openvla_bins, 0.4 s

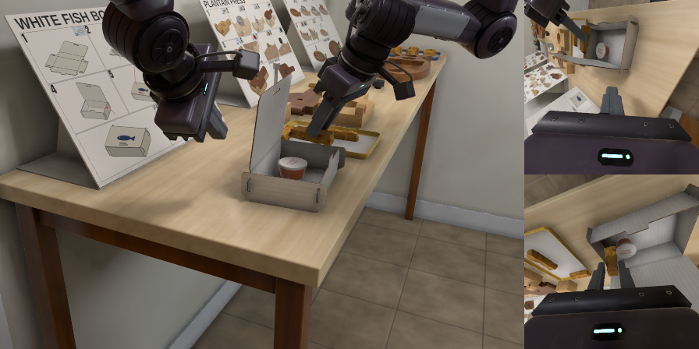R 98 -83 820, -40 69 60, -59 31 -75, 24. L -62 -62 659, 26 39 88, -20 92 -34, 0. Base. Camera 342, 2 -92 -40

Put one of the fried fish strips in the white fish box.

105 159 71 130 83 109 43 128 128 128 128 128 128 1 128 128 128
